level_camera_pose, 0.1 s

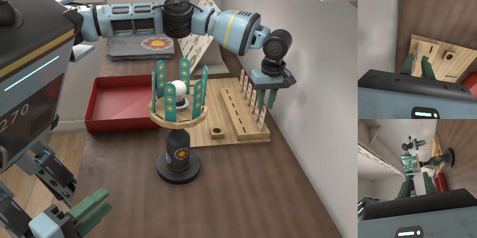R -146 466 353, 61 1 79, 0 100 -1, 30. L 277 560 806, 0 100 -1, -99 -1 -11, 22. Base. Camera 695, 0 61 79, 100 1 0
R463617338561501579500600499030 L569640451500600499401499489022 B500500500

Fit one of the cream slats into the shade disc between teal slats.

L569646451
